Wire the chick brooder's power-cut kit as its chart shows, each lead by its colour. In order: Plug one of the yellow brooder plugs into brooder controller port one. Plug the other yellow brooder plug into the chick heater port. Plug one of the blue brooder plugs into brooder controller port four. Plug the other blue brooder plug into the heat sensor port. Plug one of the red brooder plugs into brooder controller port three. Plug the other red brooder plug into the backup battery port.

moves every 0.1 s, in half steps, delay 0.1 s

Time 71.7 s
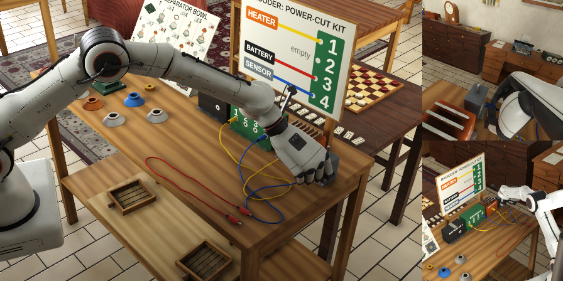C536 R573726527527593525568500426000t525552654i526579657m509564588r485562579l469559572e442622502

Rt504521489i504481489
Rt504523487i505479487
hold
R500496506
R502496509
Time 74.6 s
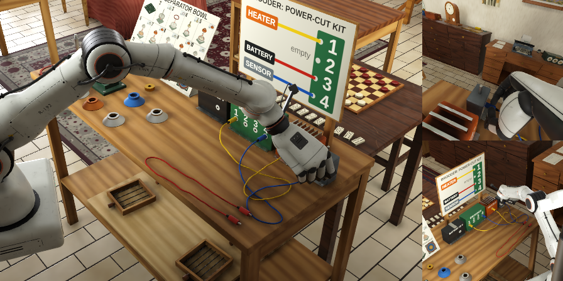C536 R574726528527593525568500426000t526551655i526581658m509564589r485562579l468559572e443623503

Rt500497500i499502500
Rt499494500i499508499m500498506r500498505l501497503
R498494499t499496500i499508499m500499508l500498504
R495476497i499505499m500500508r500497509l501498508
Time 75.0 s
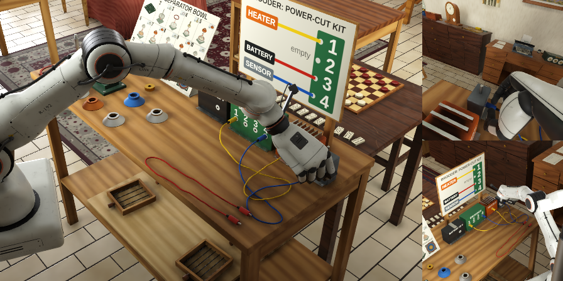C536 R574726528527593525568500427008t525546655i525588657m509562595r486560583l469557575e443623503

R489456493500502500500t500499500m500500509r500499506l501500505
R479448486503510503500t500498500m500500503r500500505
R467454483507522504500m500500503r500500503l501500502
R461464482507530504500m500500503r500500503l500500502
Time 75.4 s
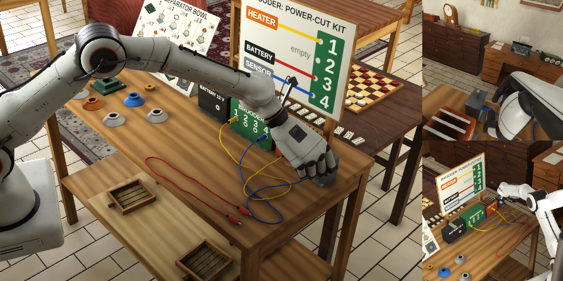C536 R571718526528593525564502423011t525544655i525590656m509562601r486559590l469557580e438616502

R457474481507534504500r500500503l500500502
R451482475507536504500m500500503r500499502l500500502
R443486471507536506500
R434492466506536508500r500499501l501499501
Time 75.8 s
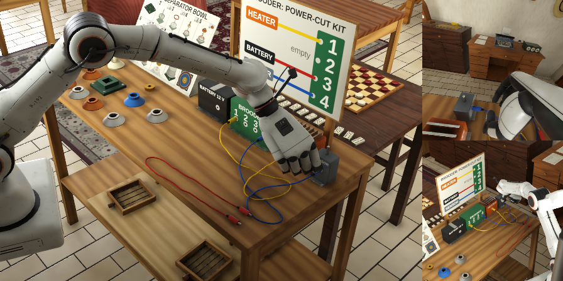C536 R561712520533592523539509408011t525543655i525590656m509562605r486558593l469557583e433611502

R429496463504536507500l501499501
R432498466502536507500
R436500469502536507500
R435500471500538506500
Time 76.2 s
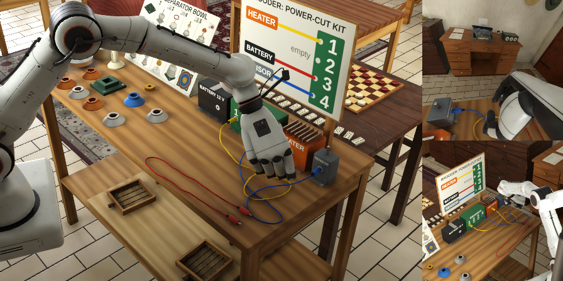C536 R548711514535592517516513402011t525543655i525590656m509562605r486557594l470556584e428605501

R436500469499538504500
R434500468499538504500
R432502466497538505500
R434504468497538505500
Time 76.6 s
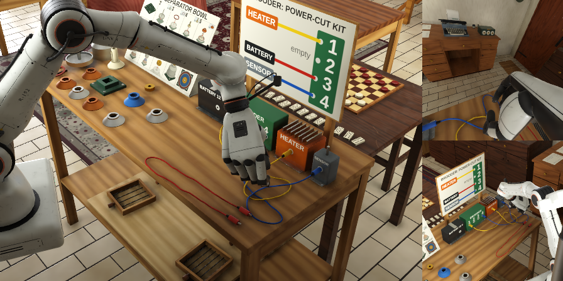C536 R532711505537593506484512402011t525543655i525590656m509562605r486557594l470556584e424602500

R437508471495538505500
R443510473493536504500
R452516477493536502500
R457524481491538502500
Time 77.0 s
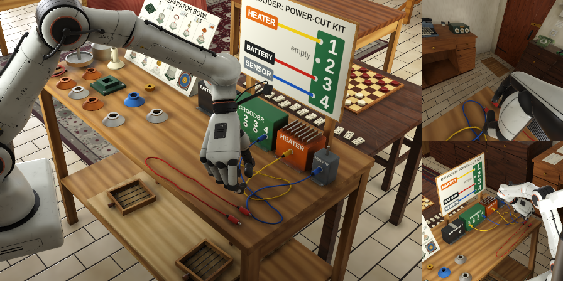C536 R521713499536593493459509409011t525543655i525590656m509562605r486557594l470556584e424602501

R461534484491538504500
R470542488489536503500
R482544491489534501500
R490538497492528500500
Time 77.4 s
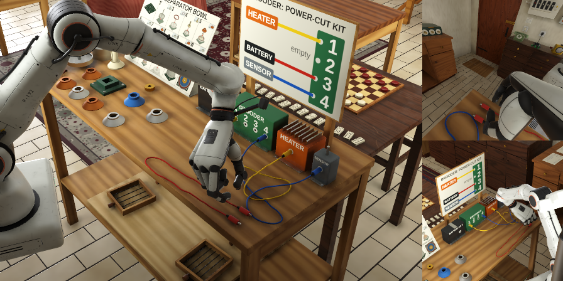C536 R514722496531592477436502424011t525543655i525590656m509562605r486557594l470556584e431610504

R494530498494518500500
R498516499496508499500
R499508498500504500500
hold
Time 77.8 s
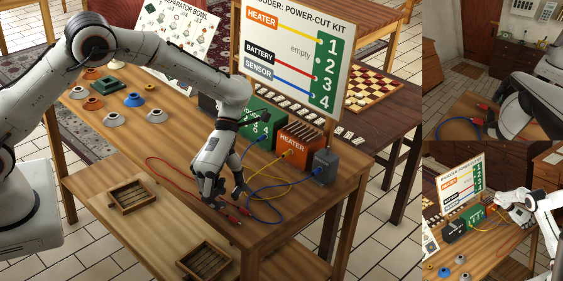C536 R514726495529591471429500429011t525543655i525590656m509562605r486557594l470556584e435615506

hold
hold
R504508478500494500500
R509518459500490500500
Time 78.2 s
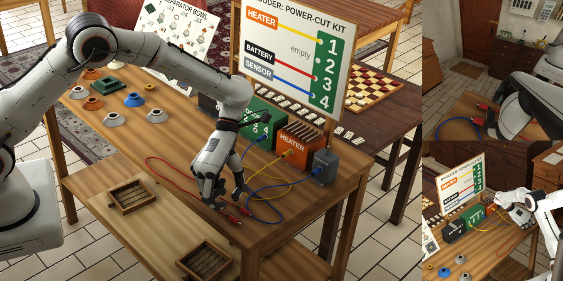C536 R514726495528592471429500430011t525543655i525590656m509562605r486557594l470556584e435614505

R507528458500492500500
R503530474
R494522482
R486514484
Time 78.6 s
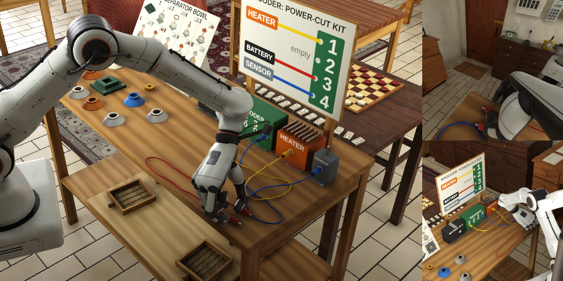C536 R515733488529592473432500426011t525543655i525590656m509562605r486557594l470556584e437615503

R482508483
R486506484
R492508492
R500510500t499501500
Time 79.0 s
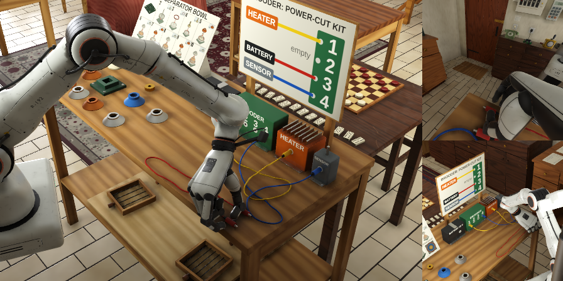C536 R512735484530592473432500426011t525543655i525590656m509562605r486557594l470556584e436614502

R503512505
R503514503
R502514501498498501500t498497501
Rt498500501i500497500
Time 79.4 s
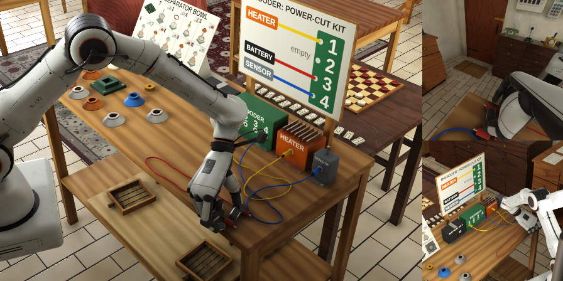C536 R513735485531591474432502426008t526547654i525590656m509562605r486557594l470556584e436613502

R500510500t498502501i500495500
Rt498503501i501495500
Rt498498501i501495500
Ri501495500
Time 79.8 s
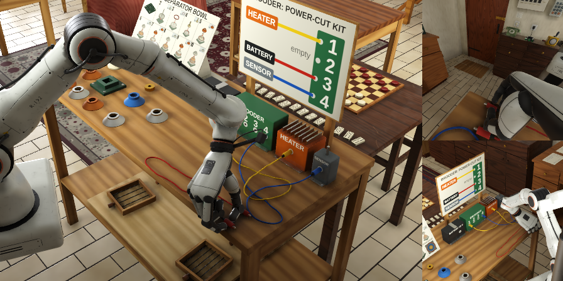C536 R513736485531591474433502426002t525550654i526584656m509562605r486557594l470556584e436614502

Ri500496501
Ri500496501
Rt500504499i500497498m500500499r500500499
Rt501513495i502490494m500500496r500500496l501501497
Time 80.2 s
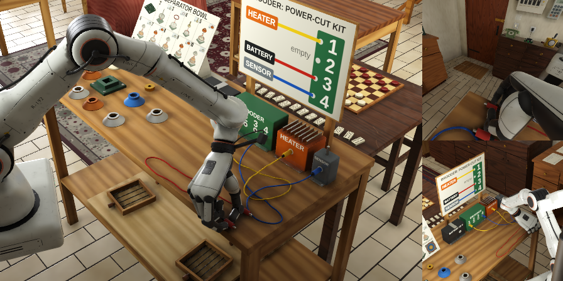C536 R513736485530591473433500426001t525549654i526580656m509562605r486557594l470556584e437615503

Rt502521490i503483489m500499495l501501496
Rt502521490i504481489m500500495r500500496
Rt502521490i502480488m500500495r500500496l501501497
Rm500500496r500500496l501501497
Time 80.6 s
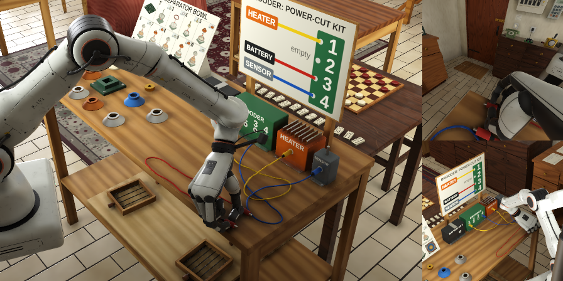C536 R513736485530591473433500426000t525552653i527579655m509562599r486557589l470557580e437615503

Ri504480489m500500496r500501496l500501497
Rm500500496r500501496l500500497
R498500499t503521490m500500496r500501496l500501497
R498494499m500500496r500501496l500501497
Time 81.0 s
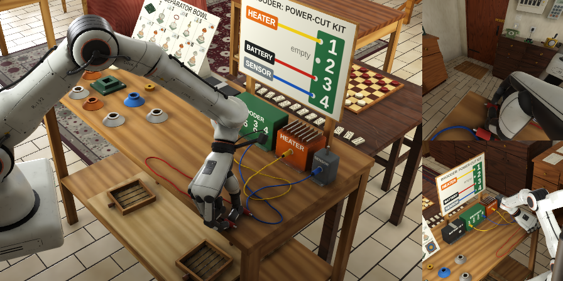C536 R513736485530591473433500426000t524552653i526579655m509562594r486558584l470558576e437615503

R498486499
R498472499t503517491i503483490m500501497r499501497l500501497
R499452504498498499500t503513494i503487493m500501497r499501497
R499436512499490498500t502510496i499490495m500501497r500502498l500501498
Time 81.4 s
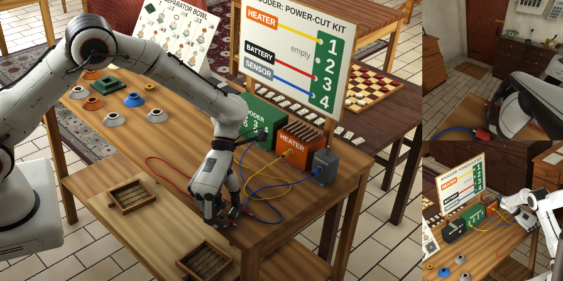C536 R513732485530591473433500426000t525552654i532579656m509563589r486559580l469559572e434612502

R496426522495478495500t502513493i496488493m500502499r500502499
R498428531494468492500t502509495i499492495r500502499
R499436537491466494500t502510495i502491495r499502500
R499446543491466494500t503513494i503488494m500500501l501500501
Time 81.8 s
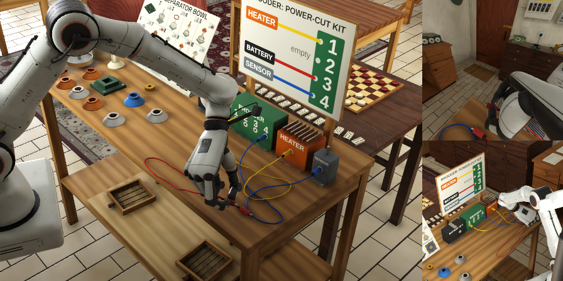C536 R513717491539589477448500414000t524552654i526579656m509565588r486561578l469560571e423602503

R500460549491466496500t503515493i503486492
R502472556493466496500t503517491i503484490
R504482565492466498500t503519490i502482489
R503488567490466497500t503521488i501480487l500499500
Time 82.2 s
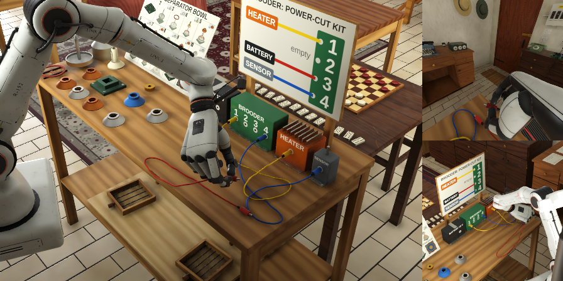C536 R514708505547587483475495403000t525552654i532579656m509565589r485562579l469560572e415598505

R503496569490466497500t504522488
R502498571492466498500t504519490i501482489
R504498573492466498500t504517491i503485491l501500500
R503498575492466498500t504519490i504483490
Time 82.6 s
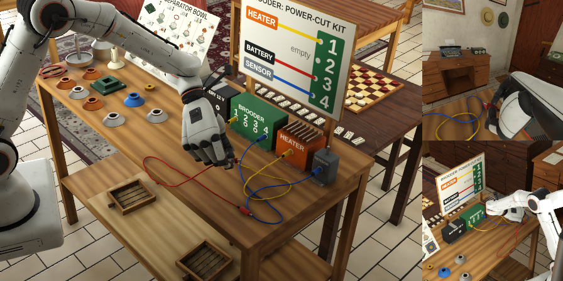C536 R515708520551585489497489401000t524552654i526579656m509565589r485562579l468559572e412598510

R505500578492464500500
R505500576492464498500
R506500582490464497500t504522488i504481488
R506504582490466497500
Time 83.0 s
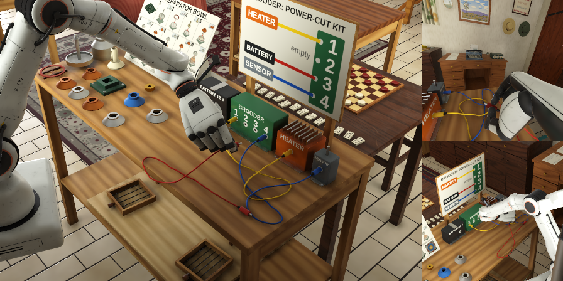C536 R517708538554584497524481405000t525552654i526579656m509565589r485562579l468560572e410600515

R507514578490466497500
R506528572490466499500
R505540561487468503500
R507552551485470502500
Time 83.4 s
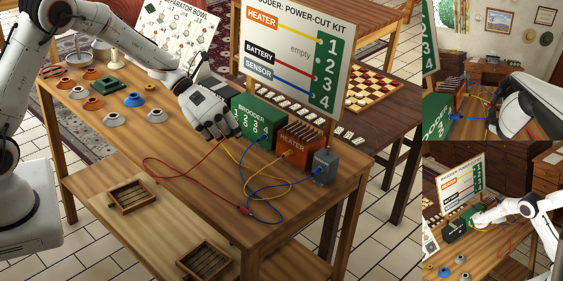C536 R518713555554584502546473416000t525552654i527579656m509565589r485562579l468560572e412604522

R515558547487472503500
R519552540489476503500
R518532525494484500500
R513512512498492499500
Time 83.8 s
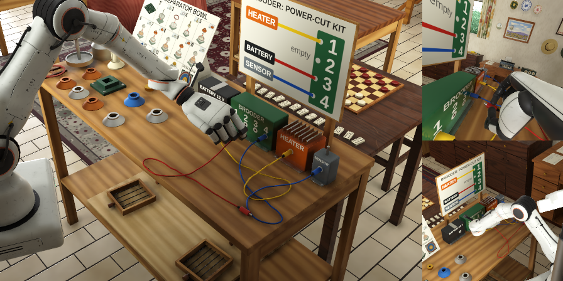C536 R522725566551586503562466430000t525552654i527579656m509565589r485562579l468560572e416611528

R508504502
R502502499502498499500t504520489
Rt503516492i502485492m500500499r500500499
Rt503512494i501489494m500500498r500501498l500501499
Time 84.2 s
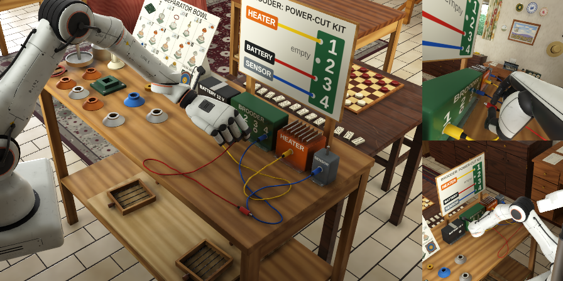C536 R523726567551586504564466431000t525552654i527579656m509565589r485562579l468560572e417612528

Rt502509496i501492496m500500499
Rr499500500l501500500
Rm500500501r500499501
hold
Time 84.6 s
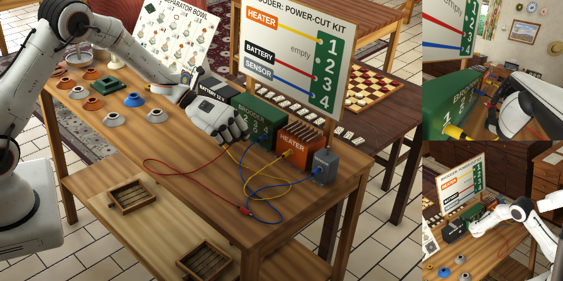C536 R523726567551586505563466431000t525552654i526579656m509565588r485561578l468560571e417612528

R506496502497498503500
R517496513491496510500
R526496521488496513500
R526496525486496515500
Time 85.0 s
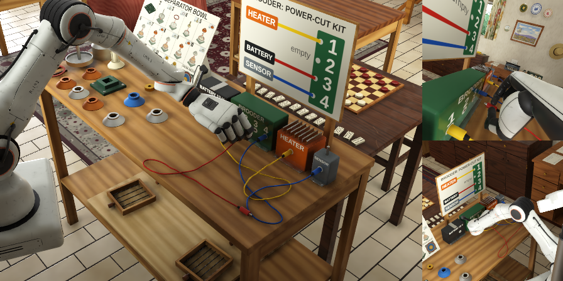C536 R526726570545589499568466435000t525552654i526579656m509565588r486561579l468560571e418614529

R523496523489496512500m500499501l501500501
R520496518
R515498512t503512494i502490494
R512498509
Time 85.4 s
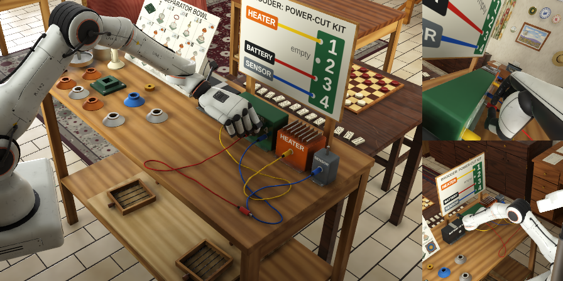C536 R530726574541591496570466437000t525552654i526579656m509564589r486561579l469560572e421618532

R509496506t502509495i501492496
R505496505t502510495i502491495
Rt503513494i502489494
R503498503t504515492i503486492
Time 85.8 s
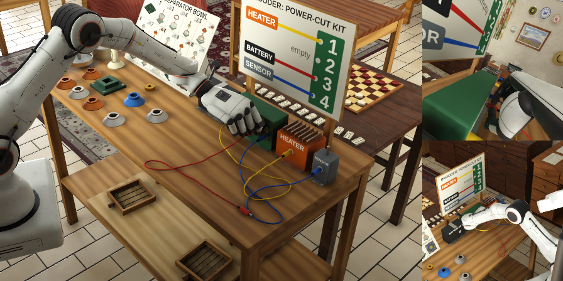C536 R531726574541591496569466437000t525552654i526579656m509564589r486561579l469560572e422619532

Rt504517491i503484491
Rt504519490i504482490
Rt504522488i504480488
R501498504
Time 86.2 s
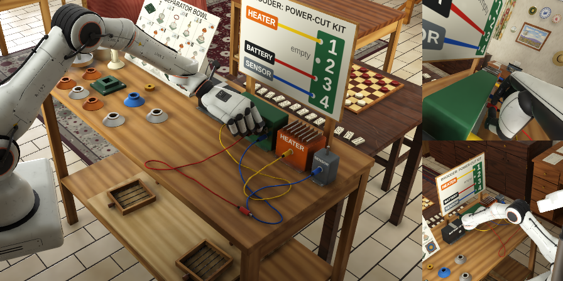C536 R531726574542591497569466437000t525552654i526579656m509564589r486561579l469560572e422619532

R502498507
hold
R504498509
R506498510
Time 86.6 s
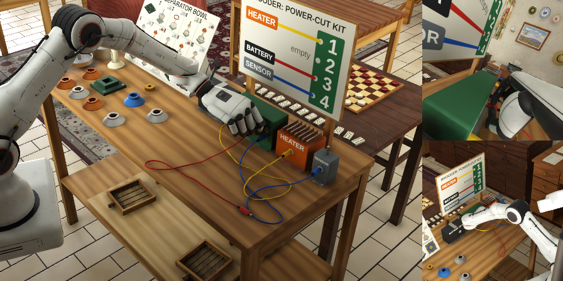C536 R532726574542591496569466436000t524553654i527579656m509564589r486561579l469560572e422620532

R505498512
R507498512
R507498512
hold
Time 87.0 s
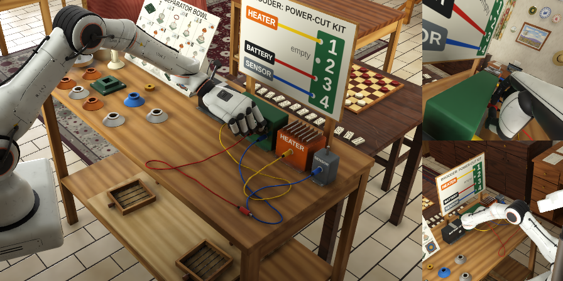C536 R532726575542591496569466436000t524553654i527580656m509564589r486561579l469560572e422621533

R504496509
R506496510
hold
Rt504520489i504479487
hold
R502498507
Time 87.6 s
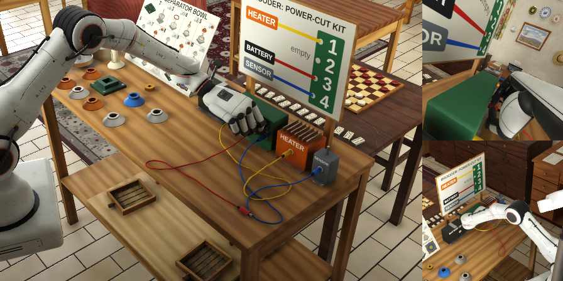C536 R533726576542591496569466436000t523553654i526579656m509564589r486561579l469560572e423621533

R499498504
R496498501
R494498498
R494498498
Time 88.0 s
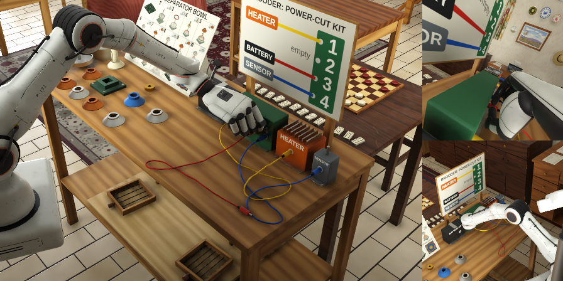C536 R532726575542591497569466437000t524553654i526579656m509564589r486561579l469560572e422620533

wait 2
R498498499t501512494i502488493
R501496498t500501500i500499500l500500501
Rt500499500i500501500l500500501
R501498498t500498500i500502500l501500500
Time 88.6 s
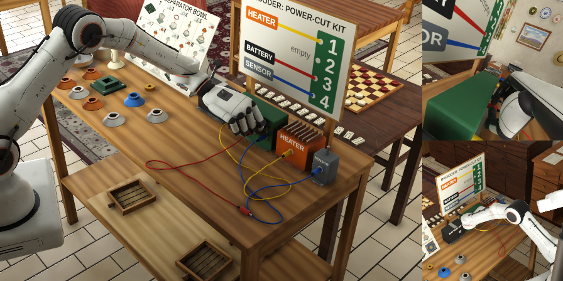C536 R532726576542591497570466437000t524551655i526581657m509564589r486561579l468560572e422620532

Ri500502500l501500500
Rt501497500i500502500
Rt500493500i499507500m500499505r500499502l500499502
R499494498t500494500i499506500m500498510r500497509l501497507
R494476498t500498500m500498511r500498506l501498504
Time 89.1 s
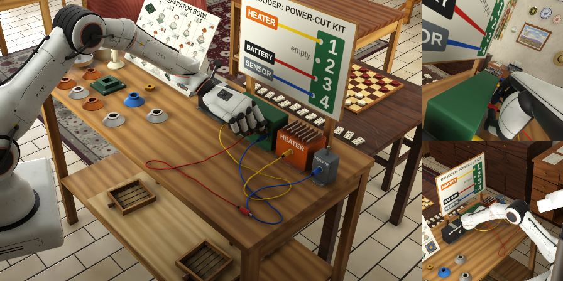C536 R533726575542591497570466437007t524546654i525586657m509563592r486560581l468559574e422620532

R491456496502502501500t501500500m499500509r500496506l501498506
R489446480506510500500t500499500i500501500m499500506r500497505l500500504
R489452462511520499500t500499500i500501500l500501504
R490464452513528497500m500500502r500500503l501500502
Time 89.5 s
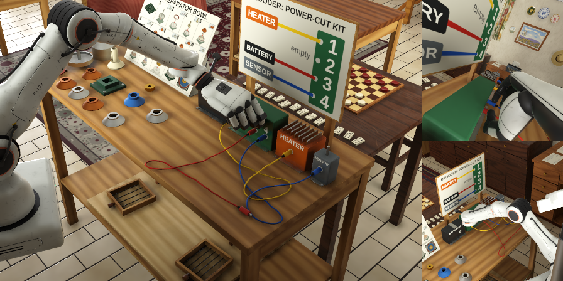C536 R531716572542591498565468431010t524544654i525589657m509561604r486556590l469557581e419614529

R490474444515534498500r500501502l501500502
R490484433515536500500m500501501r500501502l501499501
R490490427513536499500r500501502l500499501
R488492420511536499500l500499501
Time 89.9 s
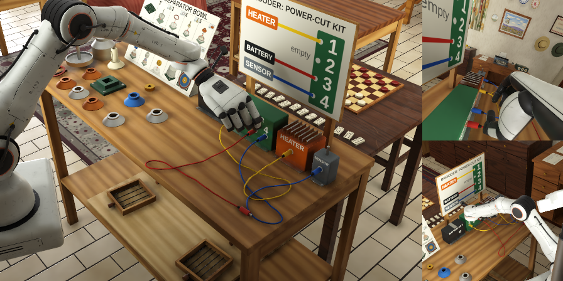C536 R529712561543590497547475415011t524544654i525590657m509562605r486557593l470556583e419611525

R486496418510536501500
R488498420510536501500l501500501
R490500427509536498500
R489498431509538498500
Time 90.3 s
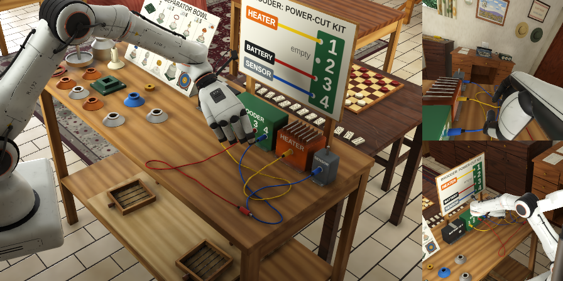C536 R527712542543590493519483403011t524544654i525590657m509562605r486557594l470556585e420608520

R489498431509538498500
R489498429509538498500
R489500431506536500500
R490500427506536500500
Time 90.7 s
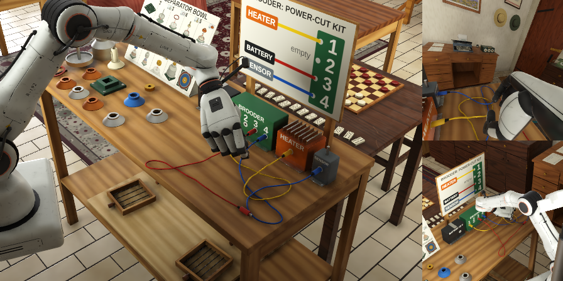C536 R525712529542590488495490401011t524544654i525590657m509562605r486557594l470556585e423608515

R489504429506536500500
R492508434507536498500
R493512440507538498500
R493518449504538499500
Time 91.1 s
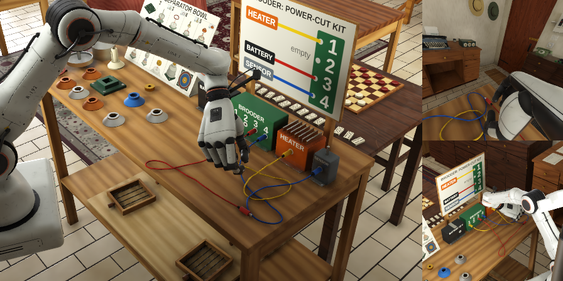C536 R523713514539590482468495405011t524544654i525590657m509562605r486557594l470556585e427609511

R493526455504536499500
R495538464504536499500
R498546468504536501500
R498544483504526501500
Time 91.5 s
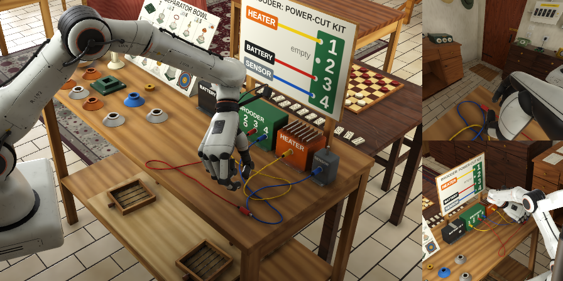C536 R522721504533591474440499420011t524544654i525590657m509562605r486557594l470556585e435616510

R498532493502516501500
R496514499502508501500
R501504498
hold
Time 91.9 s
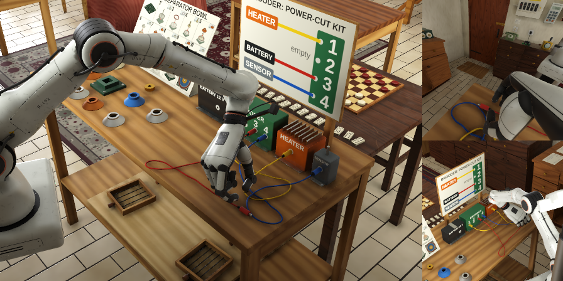C536 R521726503530591473434500425011t524544654i525590657m509562605r486557594l470556585e438620510

R499500498500500500500
R498500499
hold
hold
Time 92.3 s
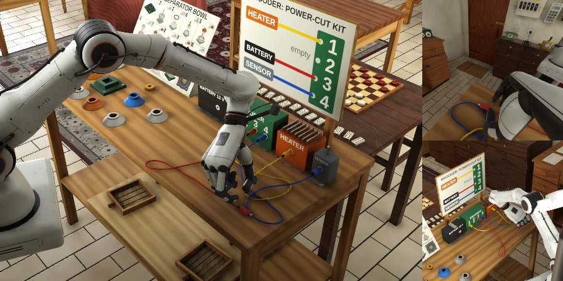C536 R522726503530591473434500425011t524544654i525590657m509562605r486557594l470556585e438620510

hold
R503508480500502500500
R510520463500504500500
R509528467
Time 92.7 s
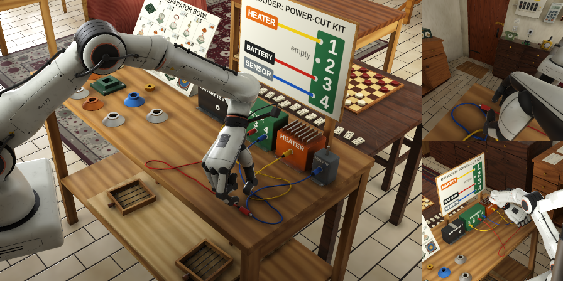C536 R523729499530591472433499426011t524544654i525590657m509562605r486557594l470556585e440621508

R501528480
R487522480
R476514473
R474506473
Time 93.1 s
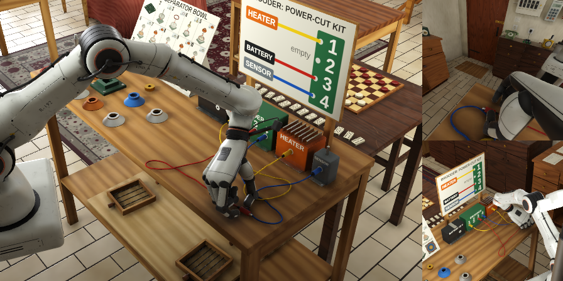C536 R520734493530591472433500426011t524544654i525590657m509562605r486557594l470556585e440621507

R477504476
R489506487
R498508499
R503510505
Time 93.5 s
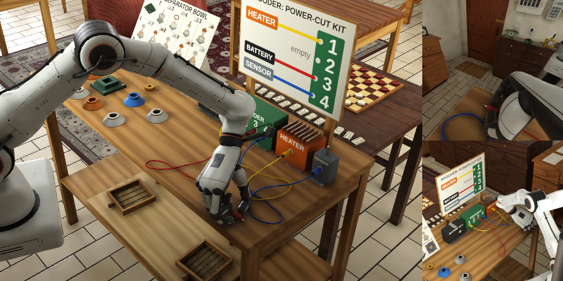C536 R518736491530591473433500426011t524544654i525590657m509562605r486557594l470556585e439619506

R501510502
hold
R500506500t500502501i500498501
Rt500504501i500496501
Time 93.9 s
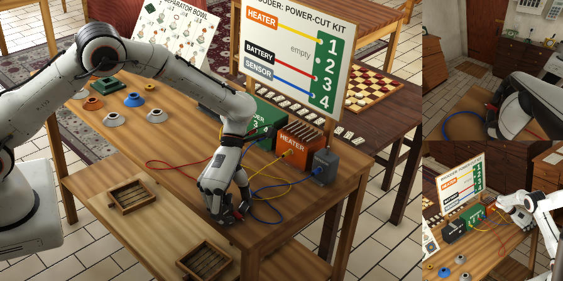C536 R519736492530591472433500426009t525545654i525589656m509562605r486557594l470556585e440620506

R498504499i500496501
Rt499503500i500496500
Rt499503500i500495500
hold
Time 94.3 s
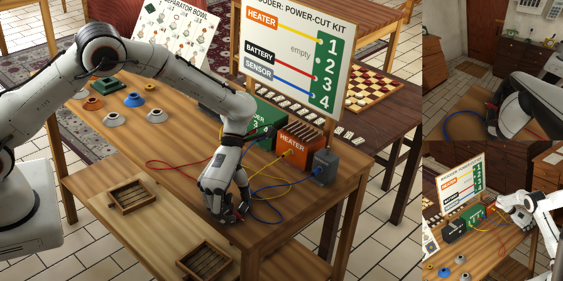C536 R519736492530591473433500426002t525549654i526583656m509562605r486557594l470556585e440620506

Rt499503501i500496501
Rt499499501i500496501
R499502498t500502499i501497499
R499500498t501511494i502489493m500500496r500501496l500500497
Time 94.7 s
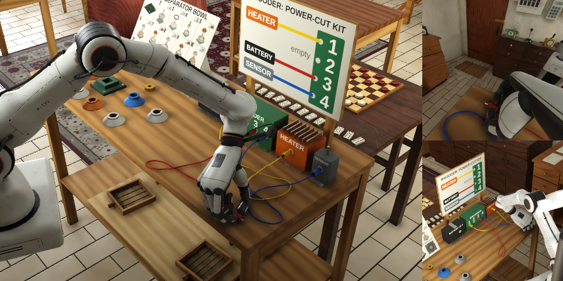C536 R519736492530591473433500426001t525549654i526581657m509562605r486557594l470556585e440620506

R499492498t502520490i504482488r500500496l501500496
R498476499m500500495r500500496l501501496
R497450503501498498500t502515494i503486493m500500495r500500496l501501496
R493428511501492496500t502511496i502490496r500500496
